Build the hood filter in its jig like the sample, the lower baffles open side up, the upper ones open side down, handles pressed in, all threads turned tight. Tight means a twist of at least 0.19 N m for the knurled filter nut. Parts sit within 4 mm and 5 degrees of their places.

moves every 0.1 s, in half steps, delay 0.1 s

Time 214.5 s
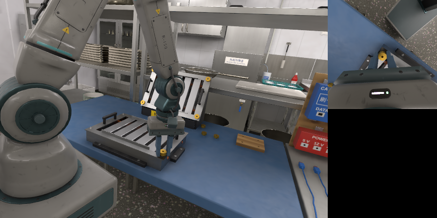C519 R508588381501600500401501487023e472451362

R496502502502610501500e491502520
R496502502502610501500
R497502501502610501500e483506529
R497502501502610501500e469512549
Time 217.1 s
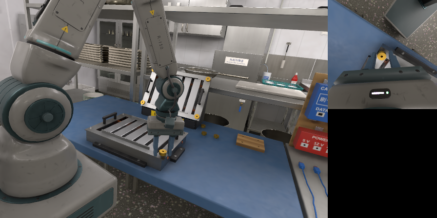C519 R508589382500600500404500474036e469452367

R500500500500390500500
R500500500500390500500
R500498500500390500500
R500500500500390500500
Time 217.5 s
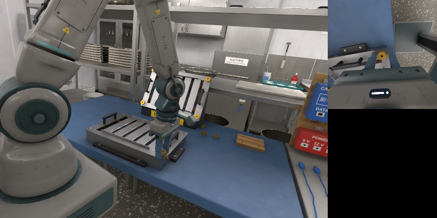C519 R508589382500600501455500411036e473452361

R500500500500390500500
R499500502500390500500
R500500500501392498500
R498500499501392498500
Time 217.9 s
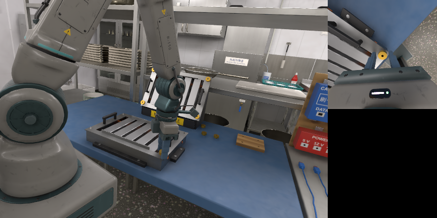C519 R508588382499600501535501407036e476452356

R498500499500390500500
R500500500498390499500e523504472
R502500501498390499500
R500500500500390500500
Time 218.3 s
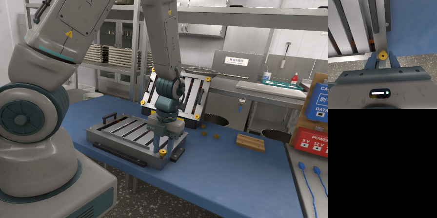C519 R508588382499600500593501463036e480452351

R498500499500390500500
R499500497500390500500
R500500500500390500500
R500500500501392498500
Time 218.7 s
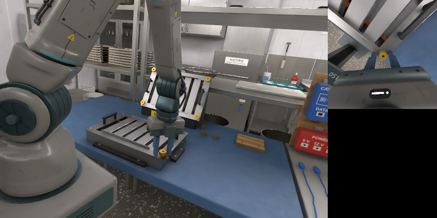C519 R508588382499600500590502544036e485453345

R500500500501392498500
R500500500500390500500
R500500500500390500500
R500500500501390498500
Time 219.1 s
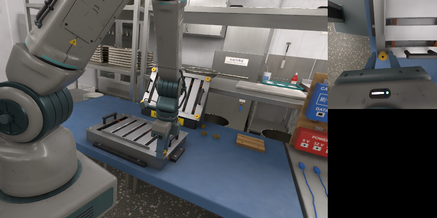C519 R508588382499600499528501596036e489455339

R500500500501390498500
R500500500498390499500
R500502500498390499500e535528453
R500500500500394500500
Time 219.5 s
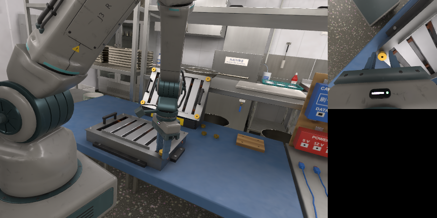C519 R508588382500600499448501585036e495459332

R501500498502428501500
R502500501500472500500
hold
R500500500500500500464
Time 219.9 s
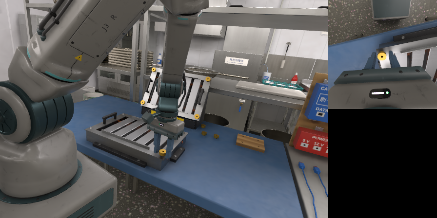C519 R508588382500600499417500556036e500463325

hold
hold
hold
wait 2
R498500499500546500500
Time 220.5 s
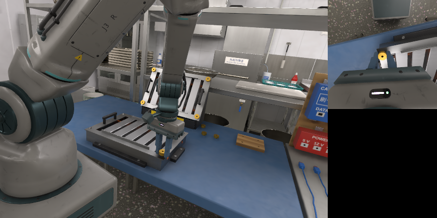C519 R508588382500600500417500556023e500463325

R498500499500592500500e480480530
R498500499500610500500
R498502499502612501500
R498502499500612500500
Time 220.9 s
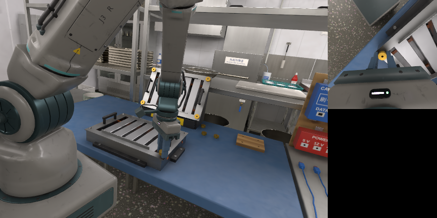C519 R508588382500600499467501594023e496460330

R498502499499612502500
R498502499501612503500
R498502499500612500500
R498502499499612502500
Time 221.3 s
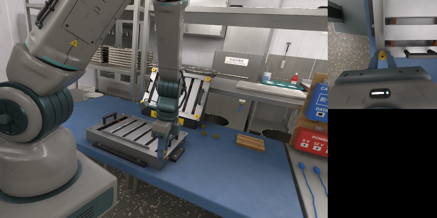C519 R508589382499600500548501588023e490456338

R498502499501612503500
R498502499501612503500
R498502499499612502500
R498502499499612502500
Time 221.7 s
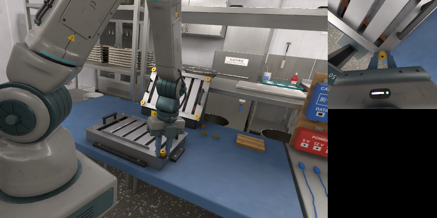C519 R508589382499600500597501523023e485454344

R497502498501610503500
R497502498501610503500
R497502498501610503500e487498518
R497502498501610503500
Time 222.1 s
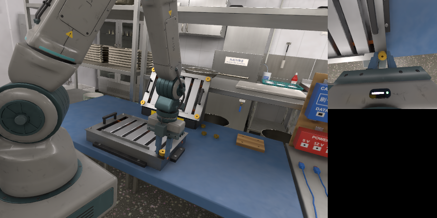C519 R508589382500600501583501444023e481452351

R497502498501612503500
R497502498501612503500
R497502498501610503500
R497502498501610503500
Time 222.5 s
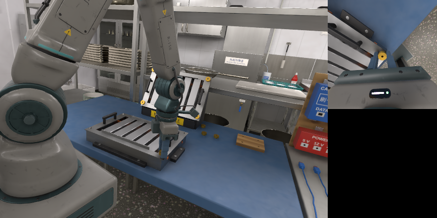C519 R508589382500600501514501401023e477452356

R498502499501610503500
R497502501502610501500
R497502501502612501500
R498502499502612501500
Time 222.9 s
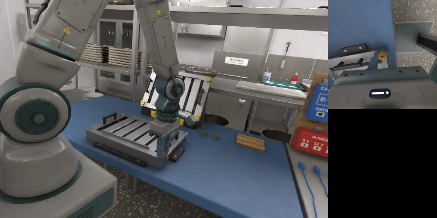C519 R508589382500600500437500423023e473452361

R498502499502610501500
R498502499502610501500e489502519
R498502499502610501500
R498502499502610501500
